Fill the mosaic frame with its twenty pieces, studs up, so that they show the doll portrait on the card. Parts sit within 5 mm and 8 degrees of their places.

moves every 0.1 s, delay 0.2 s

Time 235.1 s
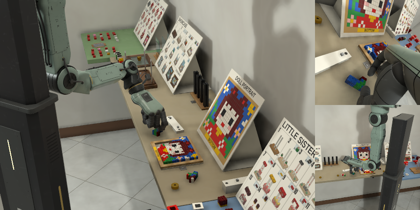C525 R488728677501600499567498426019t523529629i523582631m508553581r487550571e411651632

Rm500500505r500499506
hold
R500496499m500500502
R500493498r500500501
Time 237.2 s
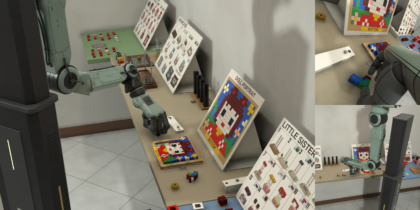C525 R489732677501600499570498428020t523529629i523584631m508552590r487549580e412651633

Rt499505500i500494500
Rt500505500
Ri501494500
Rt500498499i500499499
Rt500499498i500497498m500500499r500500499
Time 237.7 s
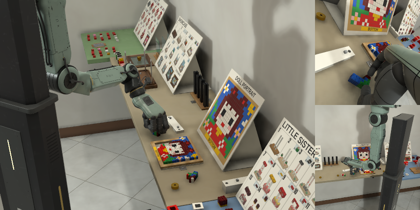C525 R489732677501600499570498428013t522533630i523578632m508552590r487549580e412651633

Rt501502498i501496498m500500497r500500497
Rt501505499i501495498m500500496r500500496
R500497500m500500496
R500490500t500506498i501493497m500500496r500500497
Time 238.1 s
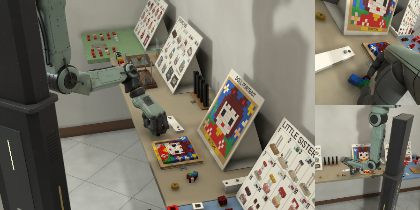C525 R489732677501600499570498428013t523532629i524577631m508552587r487549577e412651633

R502487497500503500500m500500496r500500497
R505488492500510500500m500500496r500500497
R510489484500517500500t499506497m500500496r500501497
R515490475500521499500
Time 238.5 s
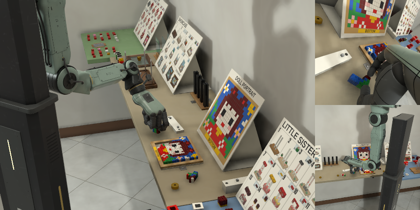C525 R490727675501600499564498423013t523533629i523577631m508552581r487549573e412651633

R519491470500522499500m500500497r500501497
R519490468500520499500
R516492470499517499500m500501498r500501497
R514495475499514499500
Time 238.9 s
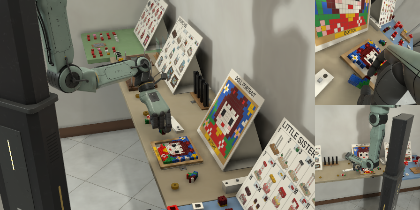C525 R497723663502600500537499407013t522533629i523577631m508552577r487550569e415651636

R510501483499510500500
R504508491499506500500
R502509497
hold
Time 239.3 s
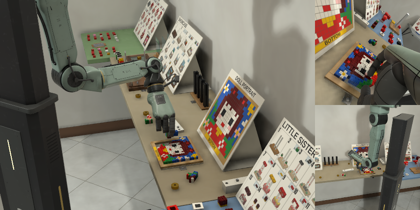C525 R501724654502600499522498402014t522533629i523577631m508553576r487551568e419651637

hold
R499500500
hold
R500501500502502499500
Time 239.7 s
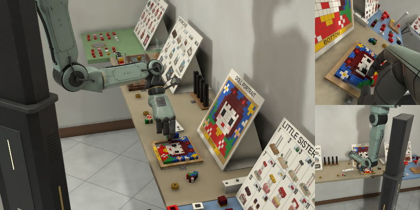C525 R501724654502600498522498402014t522533629i523577631m508553576r487551568e419651637

R499502499504504496500
R498503499504503496500
R499503499
R500504500
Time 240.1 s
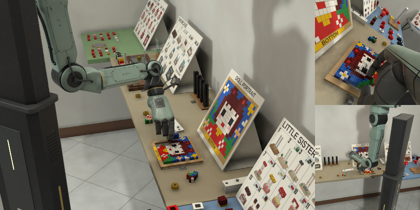C525 R501725654506600503518501402014t522533629i523577631m508553576r487551568e417651636

R500506500
R500506499
R500504497
R501501497
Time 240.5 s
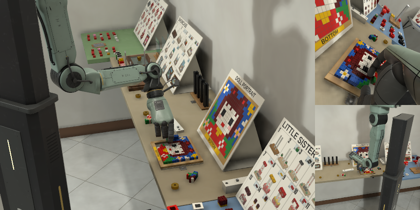C525 R501728654507600503518502402014t522533629i523577631m508553576r487551568e417651636

R500501499
R500502500
R500503500
R501503500
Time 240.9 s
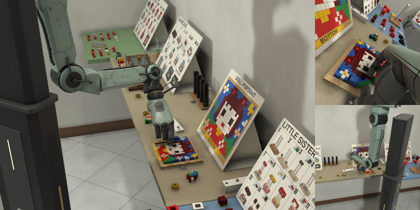C525 R501728653507600503518502402014t522533629i523577631m508553576r487551568e417651636

R502502501
hold
hold
R500500501
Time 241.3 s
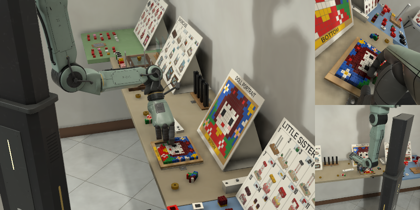C525 R502729654507600503518502402014t522533629i523577631m508553576r487551568e418651637

hold
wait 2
Rt500503498i500496499
Rt501500500i500499500
Rt500499500i500501500
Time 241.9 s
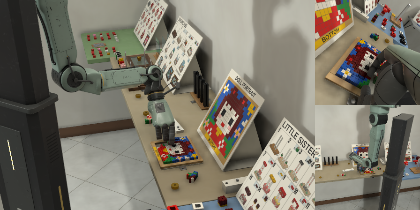C525 R502730654507600503518502402014t522533629i523577631m508553576r487551568e418651637

hold
Rt499498500i500502500
Rt500496500i500505500m500499506r500498505
Rt500493501i499508499m500500507r500497507
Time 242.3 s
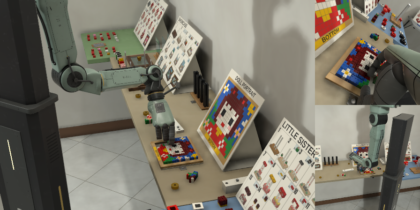C525 R502729654507600503518502402015t522532629i523578631m508553576r487551568e418651637

Rt500492501i499510499m500500507r500498508
Rt500495500m500500507r500500507
Rt499498498i499503500
Rm500500504
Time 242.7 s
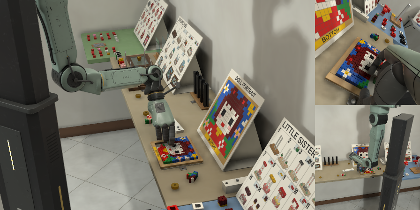C525 R502729654507600503518502402028t522524630i522588630m508553584r487548576e418651637

Rt500500499r500500501
R501495500
R501486500
R506478498500496500500
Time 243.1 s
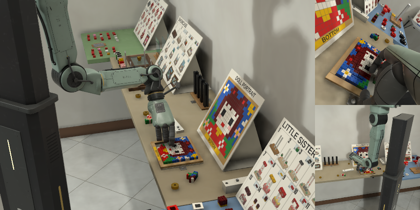C525 R502729654507600503518502402029t522523628i522590630m508553589r487548579e418651637

R513474497500490500500
R521472495499484500500
R531470492499480500500
R538471490499477501500
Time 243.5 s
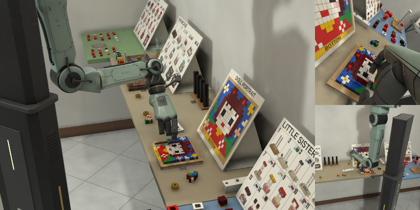C525 R506719653506600504528502404029t522523628i522590630m508553589r487548579e416651635

R541473488499474500500
R541475487500473499500
R538479485500474499500
R535482484499474499500
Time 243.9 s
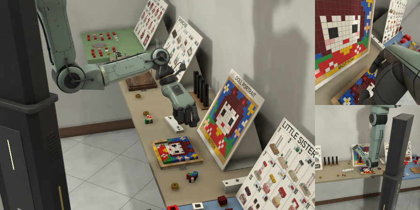C525 R522707648503600505561502421029t522523628i522590630m508553589r487548579e419651635

R531484484499475499500
R527487483499476499500
R524488483499476499500
R520490482500476499500
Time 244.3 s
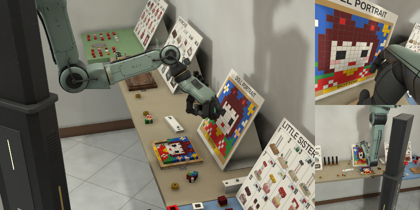C525 R537699640501600504587502451029t522523628i522590630m508553589r487548579e424650634

R516493482500476498500
R513494481500476499500
R509496480499476499500
R505497480499476499500
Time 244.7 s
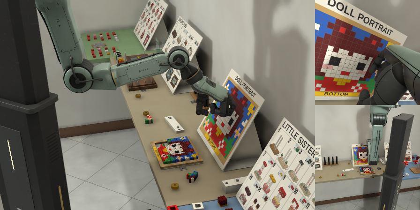C525 R545695632500600504599500486029t522523628i522590630m508553589r487548579e430649632

R502499479500476499500
R499500478500476499500
R494503476499475500500
R491505475499474500500
